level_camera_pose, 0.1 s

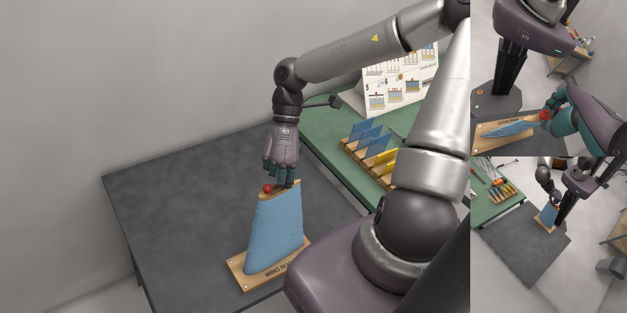R 144 672 602, 2 100 1, -14 1 -99, 10, tips 14 33 125, 23 61 125, 6 55 124, -10 43 56, -22 42 51. Base. Camera 1041, 3 71 71, 100 -4 0
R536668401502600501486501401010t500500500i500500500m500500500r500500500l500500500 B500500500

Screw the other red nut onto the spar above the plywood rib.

R536668401502600500438501421001t510524491i498488496l501499501
